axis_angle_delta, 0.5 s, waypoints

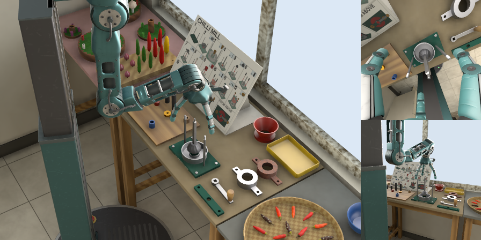R 349 46 189, 0 0 -100, -57 -82 0, 148, tips 0 -84 152, 73 42 152, -73 42 153. Base. Camera 38 -1448 1590, 12 72 -68, 99 -17 0

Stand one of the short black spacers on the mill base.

position: -1.7 7.8 -0.5; rotation: 0.31 0.22 0.92 8.3; gripper: 11.4; thumb: 0.0 1.7 0.0; index: -1.9 -1.1 0.0; middle: 1.8 -1.0 0.0
base: 0.0 0.0 0.0
